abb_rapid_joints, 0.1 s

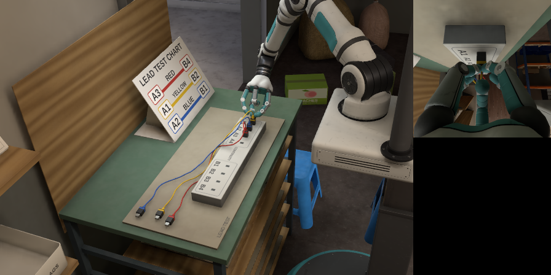R joints 43 56 90 -146 -72 -11, 480 -206 100, 1 72 -70, -59 57 58, 23, tips 0 -14 147, 13 -7 146, 14 19 146, 13 -17 93, -23 -8 147. Torso joints 810. Base. Camera -49 1282 1122, 36 -73 -58, -91 -40 -8
MoveAbsJ [42.7,56.2,90.4,-145.9,-71.6,-10.7], vmax, fine, tool0;
g_MoveTo 23.3;
Set_thumb [0.0,-13.9,146.9];
Set_index [12.9,-6.6,146.4];
Set_middle [14.1,19.4,146.5];
Set_ring [12.6,-16.8,93.1];
Set_little [-22.8,-7.7,146.7];
Set_torso [809.9];
Set_base [0.0,0.0,0.0];

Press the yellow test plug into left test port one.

MoveAbsJ [44.0,53.7,91.9,-145.4,-71.0,-11.4], vmax, fine, tool0;
g_MoveTo 35.4;
Set_thumb [0.0,-32.0,153.4];
Set_index [23.0,-16.9,150.9];
Set_middle [14.3,19.5,146.4];
Set_ring [12.4,-17.1,93.7];
Set_little [-22.9,-7.8,146.7];
Set_base [0.1,0.0,0.0];
